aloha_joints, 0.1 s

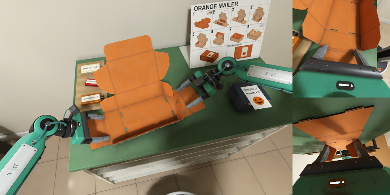R joints 58 51 -74 92 -63 53 -69, 597 -174 44, 2 77 -64, -100 2 -1, 84. L joints 51 50 -66 87 -65 59 -75, 603 199 17, 0 -77 -64, -100 1 0, 90. Torso joints 660. Base. Camera 300 123 612, 52 -20 -83, -37 -93 -1
[0.892, 0.872, -1.159, 1.511, -1.131, 1.032, -1.309, 0.82, 1.012, 0.898, -1.300, 1.606, -1.106, 0.927, -1.210, 0.76, 0.660, 0.000, 0.000, 0.000]

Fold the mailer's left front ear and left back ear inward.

[0.890, 0.871, -1.165, 1.509, -1.140, 1.028, -1.308, 0.82, 1.014, 0.895, -1.301, 1.605, -1.107, 0.928, -1.208, 0.76, 0.660, 0.000, 0.000, 0.000]
